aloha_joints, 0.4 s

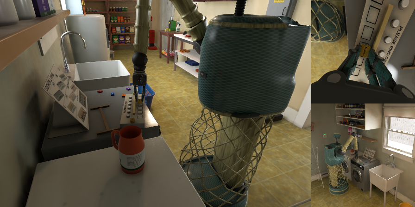R joints 145 4 8 137 140 7 147, 514 -172 76, 6 6 -100, 97 -23 4, 23. Torso joints 668. Base. Camera 718 813 573, -26 -84 -47, -96 29 1
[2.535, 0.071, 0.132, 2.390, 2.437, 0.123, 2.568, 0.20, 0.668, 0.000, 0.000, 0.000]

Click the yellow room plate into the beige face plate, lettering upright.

[2.528, 0.069, 0.128, 2.388, 2.435, 0.116, 2.567, 0.00, 0.668, 0.000, 0.000, 0.000]
